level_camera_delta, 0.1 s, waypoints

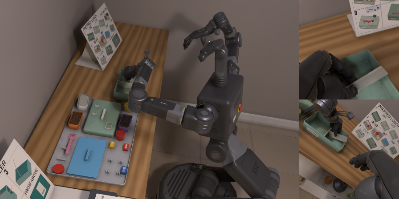R 397 1039 1812, 0 100 0, -99 0 11, 96, tips 15 -12 123, 21 106 124, 4 106 125, -13 107 122, -28 104 102. L 44 1262 1783, 11 89 44, 99 -5 -15, 1, tips 15 -37 125, 24 -54 126, 7 -54 126, -10 -40 66, -21 -39 60. Base. Camera 1321, 8 62 78, 99 -12 0

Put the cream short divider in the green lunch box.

R500500500500500500500t500500500 L500496500500500500499t503475491i497512495m499508494r500500497l501500497 B500501499
